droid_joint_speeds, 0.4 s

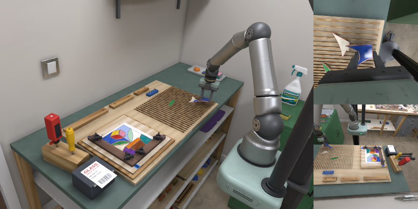R joints 43 32 6 106 -5 42 47, 435 -309 77, 0 -1 -100, -99 -16 0, 42. Torso joints 588. Base. Camera -21 928 762, 47 -72 -51, -80 -59 8

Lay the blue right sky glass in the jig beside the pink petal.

[-0.31, -0.13, 0.26, 0.17, -0.15, 0.00, -0.04, 0.71, -0.001, 0.000, 0.000, 0.000]
